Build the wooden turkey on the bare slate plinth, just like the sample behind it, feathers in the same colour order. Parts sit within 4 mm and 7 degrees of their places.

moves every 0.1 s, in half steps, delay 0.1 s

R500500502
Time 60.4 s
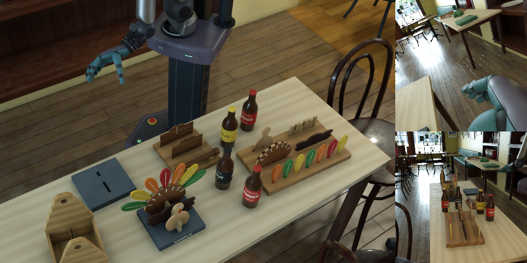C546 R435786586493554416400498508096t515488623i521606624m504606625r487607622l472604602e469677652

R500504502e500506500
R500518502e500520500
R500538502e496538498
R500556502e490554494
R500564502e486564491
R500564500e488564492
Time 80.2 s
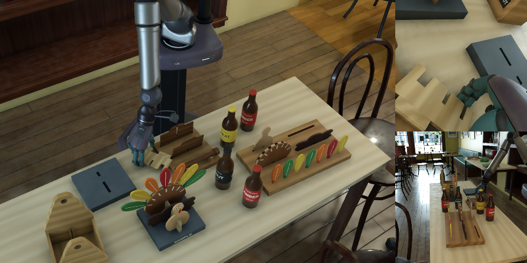C546 R471843550508598516459518411073t514499624i524588626m506586625r490540566l479539560e470711612

Ri500496500m500495500
Ri500496500m500495500
Ri500495500m500495500
Rt501503501i500501500m500495500
Rt501506501i499500500m500499500
Rt501510501i500498500m500499500r500501498l500500498
Rr500500497
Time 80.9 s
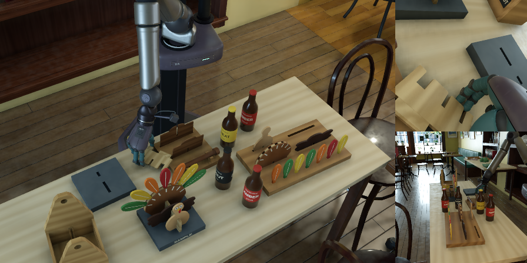C546 R471843550508598516459518411069t514498624i523584626m506579625r490540566l479539560e470711612

Rl501500497
Rm500498499r500500497
Rr500500497l501500498
Rl500500498
Rr500501498
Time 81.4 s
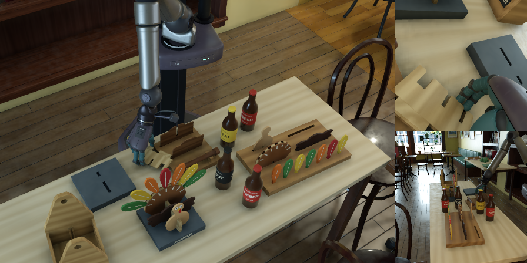C546 R471843550508598517459519411068t514499624i524583626m506579625r490540561l479539555e470711612

hold
Rl500501499
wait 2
R488504503498506503500
R477504507498512503500
R464504510498518503500
R457504512495520503500
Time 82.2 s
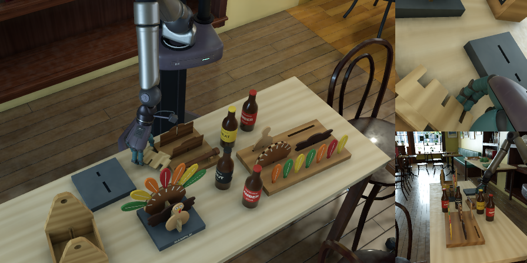C546 R469843551509598517455519413068t518498624i524583626m506579625r491541560l479540554e469711612

R453504514495522503500t495510501r499501499
R452504515493522505500t492511501
R461504517492520507500
R465506518491520508500t501509500i499498500m500498500e507500498
R471506520491518508500
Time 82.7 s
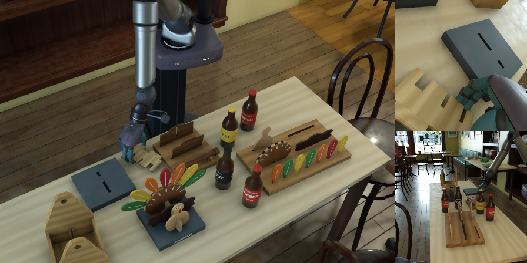C546 R461844553509599511442514419066t512501624i524583626m507580625r490542559l479540554e470711612

R473506522490518510500
R474508523490518510500
R475508521490518510500
R477508523490518510500
R479508524490518510500t501507501i499497500m500497500
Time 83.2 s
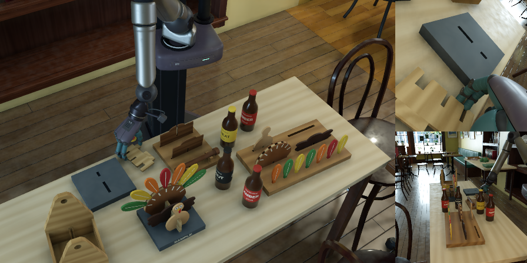C546 R456845556503600503433504426067t514501624i524584625m507581625r490542559l479540554e467712613

R479506527492520507500
R479506527496520505500
R479504529498522503500
R478504531499522502500
R479502529500522500500
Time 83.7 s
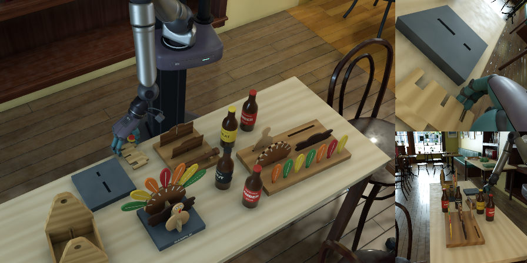C546 R452845560499600499423499436067t516501624i524585625m507580625r490542559l479540554e465712613

R483502525502518501500
R488502518
hold
hold
R499502504501502498500
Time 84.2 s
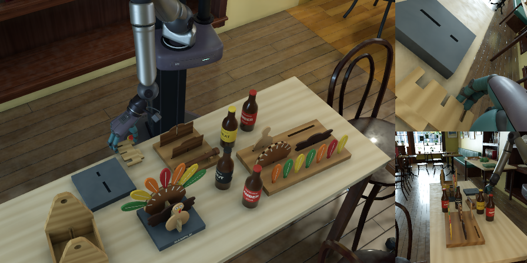C546 R450845563498600499419498442067t515501624i524585625m507580625r490542559l479540554e465712613

hold
hold
Rt500505500i499497500
Rt500502500i500499500m500499500
Rt500499500i500501500m500501500
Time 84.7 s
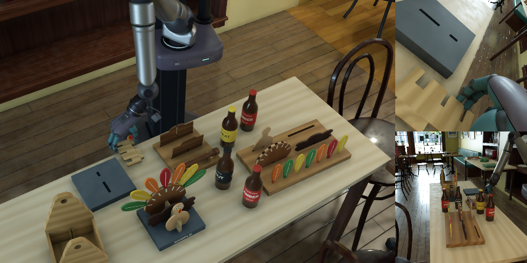C546 R450845563499600499419498442067t515500624i524585625m507580625r490542559l479540554e465712613

R501502506t500497500i500504500m500504500
Rt500495500i500506500m500506500
Rt500494500i500511500m500514500r500499503l500500502
Rt500499500i500512499m500511500r500498503l500499504
R499502502t500504500i499510499r500498504
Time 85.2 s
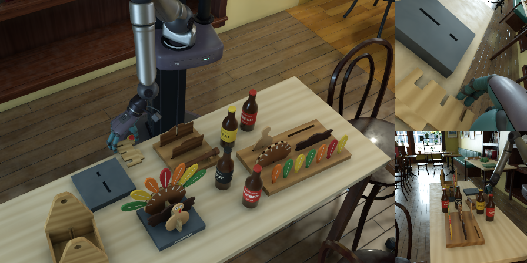C546 R450845564499600499419499442085t515494624i524595625m507593625r490541561l478540556e465712613

R499498502r500499503l501499503
R500484500m499500500
R500466500i500497500r500500502
R502452501i500495501l500500501
R500444503r500500502
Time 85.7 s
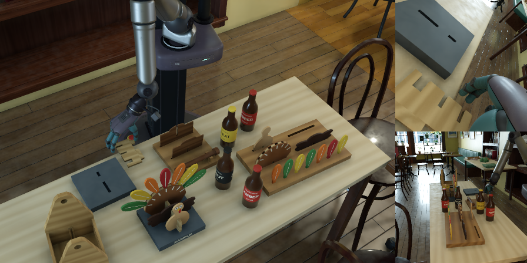C546 R450842563499600499418499442082t515499624i523597625m506595625r490540565l479539559e467709616

R500448503
R499458502
R500474503
hold
hold
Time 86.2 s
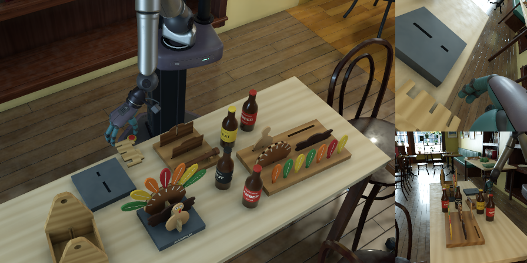C546 R450835564499600499418499442081t515499624i523595626m506595625r490540566l478539560e471704621

hold
hold
R495486503498502493500t500513500i501489500m500488500
R491474508494504485500
R482470513488506473500t500513500i500490500m500488500
R477476520485508465500t500511500i500489500m500488500
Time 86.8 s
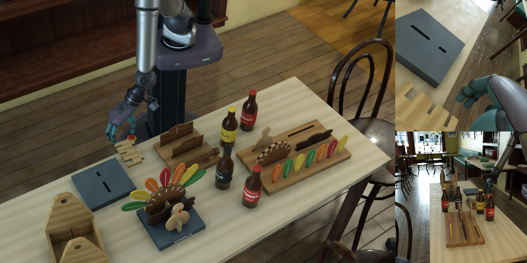C546 R449832564506600497418503443057t515511624i524584626m506583625r490540566l478539560e471702625

R473484522480510458500t500510500i500489500m500488500
R471492523479510455500t500509500i500488500m500488500
R469498524480510454500t500508500i500494500m500495500
R469502524485508452500t500502500i500494500m500496500
R467508519489510450500t500503500
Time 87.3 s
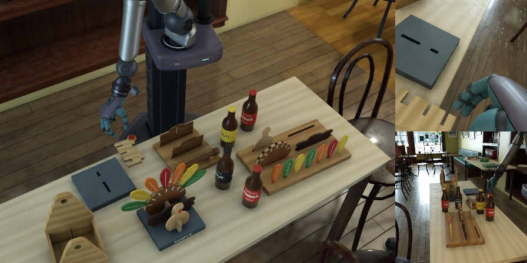C546 R445830568534593484418521447030t515524624i524570626m506569626r490540566l478539560e460701635

R467510519494510449500t500501499i500497499m500498499
R466514517504510450500t500505499i499496499m500497499r500501498l501501498
R468516515510510452500t500501500i500499500m500499500r500501500l501500500
R469518514516510451500t500504500i500498500m500498500r500501498l500500499
R470520515517510452500t500499501i500502501m500502501r500500501l500500501
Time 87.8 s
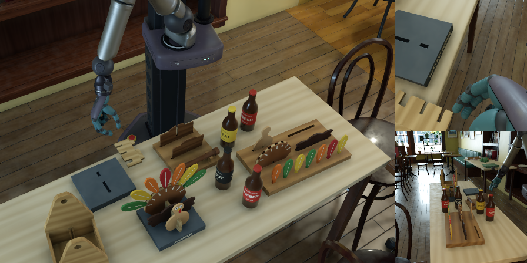C546 R439832570561577481426548453024t515527624i524566625m506566625r490540565l479539559e458705629

R472524513517512452500i500502500m500502500
R476526511517512452500
R477528510517512452500
R479528507517512452500
R481530505519512454500
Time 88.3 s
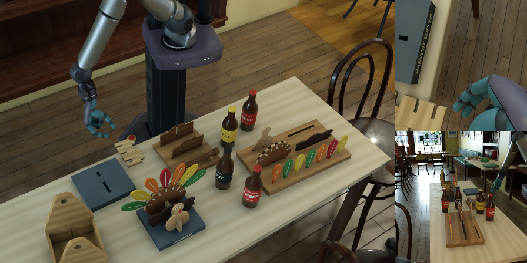C546 R435837572582555484443575466026t515526625i524567625m506568625r490540566l479539560e450716620

R485530503522512453500
R486530502523512455500
R490530500523510455500
R493530499523510455500
R495530496523510455500
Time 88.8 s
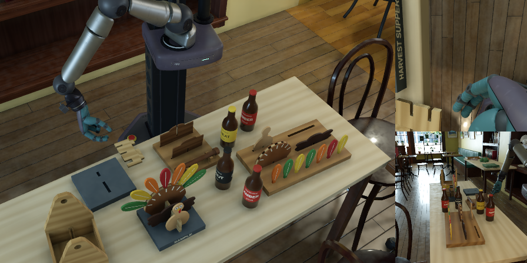C546 R433842572594530483467593483027t515526625i524567625m506568625r490540566l479539560e441731614

R498530496523508455500
R504530495522508456500
R515528491518508461500
R523526487515506466500
R533518488509504476500
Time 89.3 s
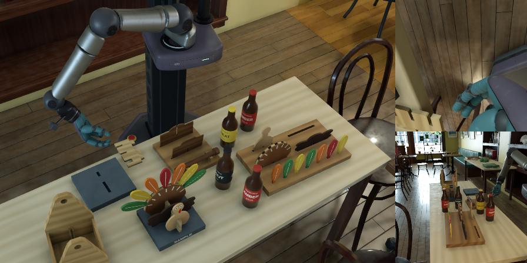C546 R434847570598505480494600498027t515526625i524567625m506568625r490540566l479539560e434747611

R537510489
R531502494
hold
hold
hold
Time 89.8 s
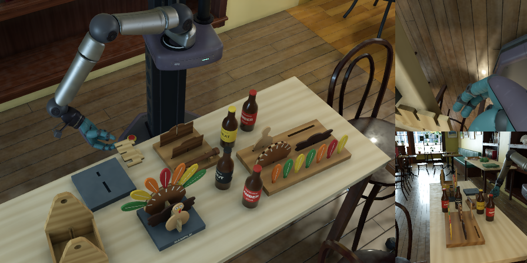C546 R438848569598500480500600500027t515526625i524567625m506568625r490540566l479539560e434749610

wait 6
R514498498
R525498497500502500500
R535498495
R538498494
R538498494
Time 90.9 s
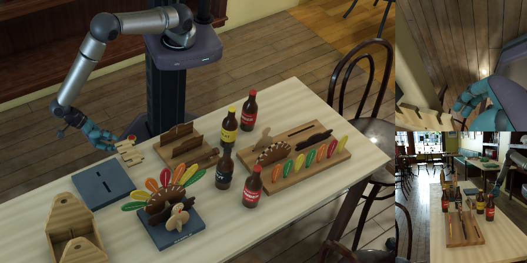C546 R441848568598500479500600500027t515526625i524567625m506568625r490540566l479539560e435748610

R536498493
R533500493
R531500496
R521500499
R513498500
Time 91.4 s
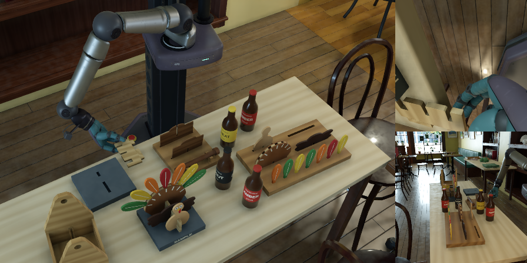C546 R449848566598500479500600500027t515526625i524567625m506568625r490540566l479539560e438745608

hold
Rt500506500i500495500m500496500
hold
Rt500506500i500495500m500495500
Rt500505500i500495500m500495500
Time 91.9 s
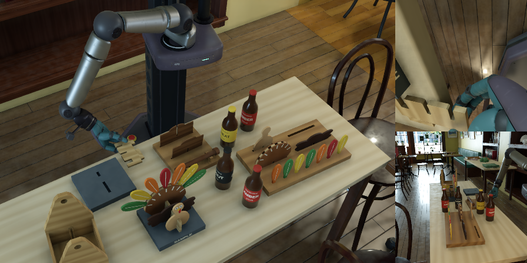C546 R450848566598500479500600500018t515531625i524563625m506564625r490540566l479539560e438745608

Rt500505500i500495500m500495500
Rt500505500i500495500m500495500
Rt500505500i500495500m500495500
Rt500500499i500495500m500495500
Rt500499499i500499500m500497500
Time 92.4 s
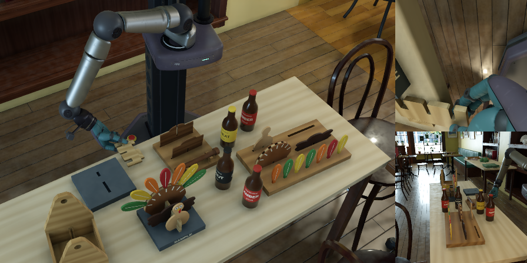C546 R450848566598500479500600500006t515536625i524557626m506557626r490540566l479539560e438745608

Rt501510497i499497498m500498498r500500499l500500499
Rt501519494i498494497m500496497r500500497l500500497
Rt502523492i498491496m500493496l501500497
Rt502520493r500500497
Rm499491496r500500497l501501498
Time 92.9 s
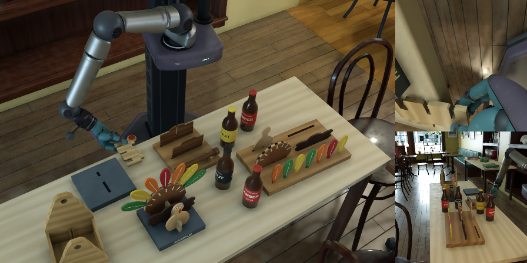C546 R450848566598500479500600500003t515539624i524556625m507557625r490540563l479539557e438745608

Rl501500498
Rr500500497l500500498
Rl500500498
Rr500501497l500500498
hold
R502486501r500501498l500501498
R502474501
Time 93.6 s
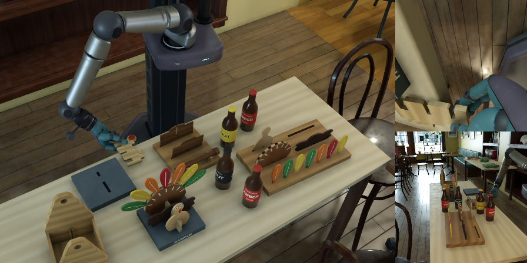C546 R450848566598500479500600500003t515539624i524556625m506557625r490541558l479540552e438745608

R500462500
R500458503r499501499l500501499
R500460503
R500466503
R502478501
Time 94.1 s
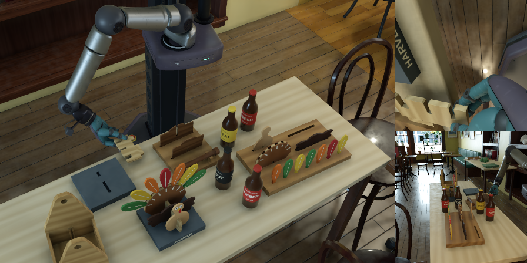C546 R450841566598500479500600500003t515539624i524556625m506557625r490542556l478542551e440739609

hold
hold
hold
hold
R502482501498502509500e517476498
R501466498495502516500
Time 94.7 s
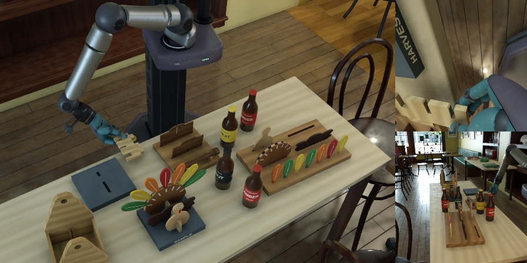C546 R450839566598501479499600500003t515539624i524556625m506557625r490542556l478542551e440738610

R501456496493504528500
R502456491490506538500
R502460491490506545500
R503462490490508548500
R503466490491508549500
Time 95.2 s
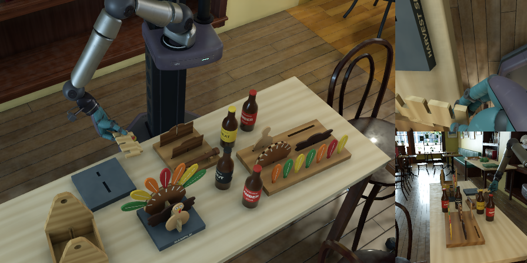C546 R450832564594523475475597495003t515539624i524556625m506557625r490542556l478542551e451722612

R503468487491508549500
R503468487493506551500
R501470486493506551500
R502470484495504552500
R501472483495504552500
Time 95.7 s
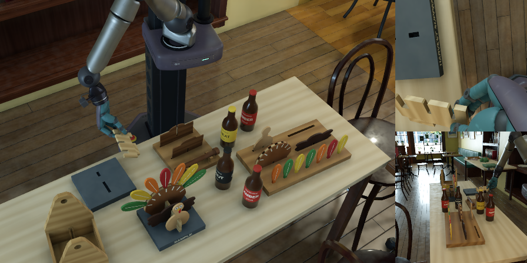C546 R449828561580551469444582492003t515539624i524556625m506557625r490542556l478542551e466709617

R501472480493502551500
R500472477493502551500
R498472473491498549500
R496472469489496550500
R493474464485492547500
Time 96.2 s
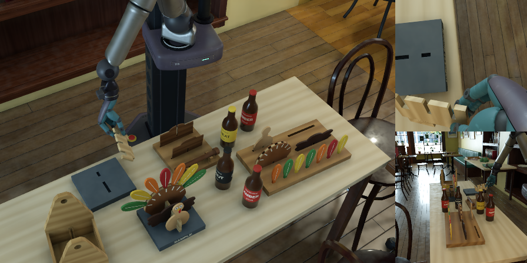C546 R448823556558574466420558488003t515539624i524556625m506557625r490542556l478542551e479702620

R491476460483488548500
R487480459481486546500
R485484455480484545500
R479490453480484545500
R475496452479484542500
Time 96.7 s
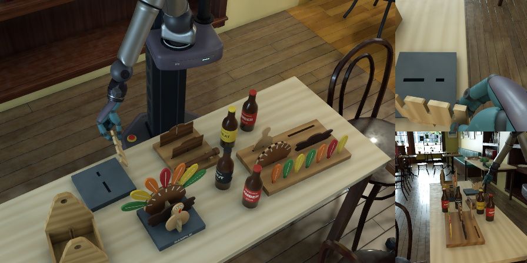C546 R445820547537584460408529475003t515539624i524556625m506557625r490542556l478542551e481701622

R470504448476482540500t503518493i498490496m499490495r500501499
R464510446474480533500
R458518444468474521500
R454524443464470510500
R451532443464472500500
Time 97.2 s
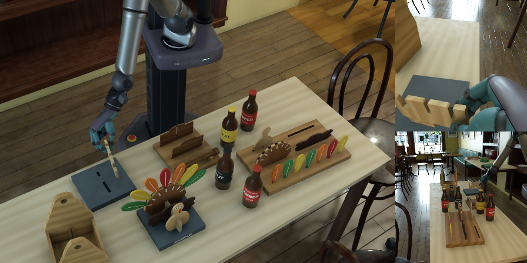C546 R438823537526584452408505460003t515538624i524556625m505556625r490543556l478542551e465706622

R451538449468476495500
R463542463477484494500
R475542480
R488530493
hold
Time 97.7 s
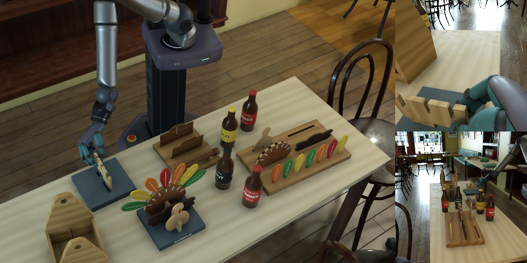C546 R431831528534575443415499448003t515538624i524556625m505556625r490543556l478542551e434726629

R502506501
hold
hold
hold
R502500501498498499500
R500502503496498499500
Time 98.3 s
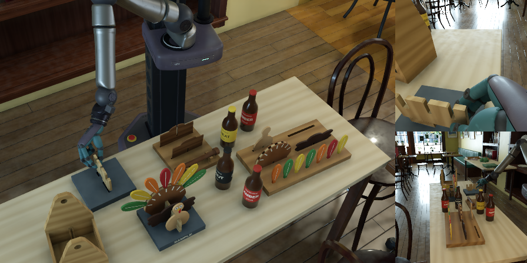C546 R431832528534574443415499448003t515538624i524556625m505556625r490543556l478542551e433727629

R499502502493496499500
R499502502493496499500
R500504500
R500508497
R499510494
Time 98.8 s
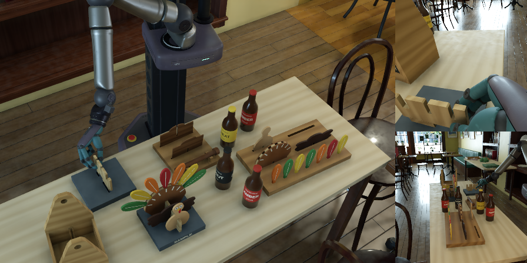C546 R431833528536572441416498446003t515538624i524556625m505556625r490543556l478542551e429731631

R499510494t501518493
R501510496
R501512498
R503514500
R504518501500500500500
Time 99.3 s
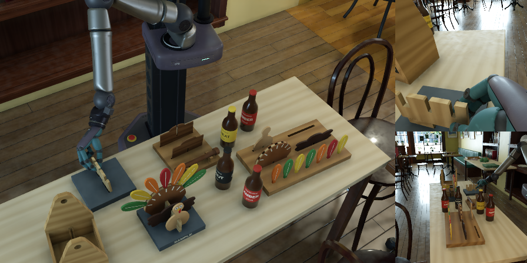C546 R430834527536572440416497446003t516539624i524557625m505556625r490543556l478542551e428733630

R506520502
R508522503t499517493i497488495m500492496
R508520503
hold
Rt497516494i498486495
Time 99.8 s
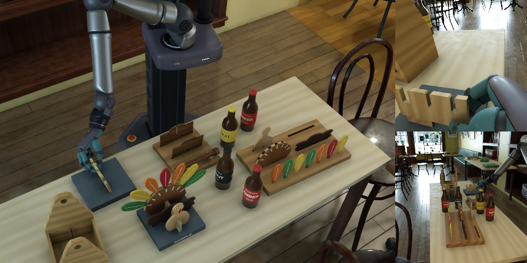C546 R430836527536571440416497446002t518540624i523558626m506556625r490543556l478542551e427734630

hold
Rt495515494
hold
R506508502
R506500502
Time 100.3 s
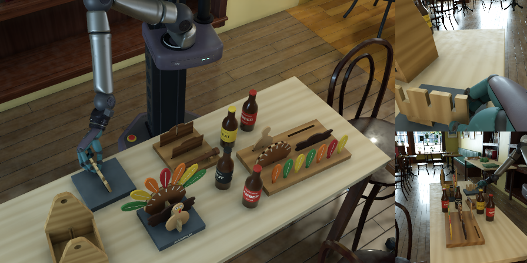C546 R430836527536571440416497446003t517539624i524558626m506556624r490543556l478542551e427735630

R506490502
R506490502
hold
Rt499519493i498492497
hold
